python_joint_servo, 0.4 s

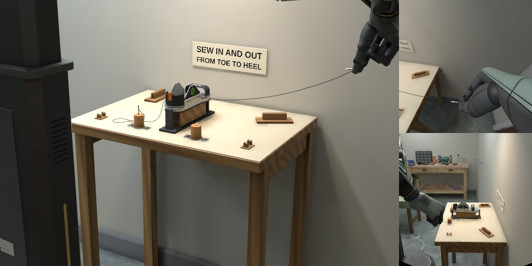R joints 64 54 38 36 -87 -43, 499 -541 1076, -3 40 -92, 97 -22 -12, 0, tips 19 46 149, 23 63 151, 8 53 80, -13 50 71. Torso joints 817. Base. Camera -889 -977 1380, 79 52 -33, 55 -83 1
arm.servo_j([1.120, 0.938, 0.664, 0.627, -1.520, -0.751])
arm.gripper.move(0.000)
arm.move_thumb(0.019, 0.046, 0.149)
arm.move_index(0.023, 0.063, 0.151)
arm.move_middle(0.008, 0.053, 0.080)
arm.move_ring(-0.013, 0.050, 0.071)
torso.move(0.817)
base.move(0.000, 0.000, 0.000)

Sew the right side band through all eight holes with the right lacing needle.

arm.servo_j([1.102, 0.908, 0.707, 0.632, -1.523, -0.726])
arm.move_thumb(0.020, 0.053, 0.147)
arm.move_index(0.024, 0.056, 0.149)
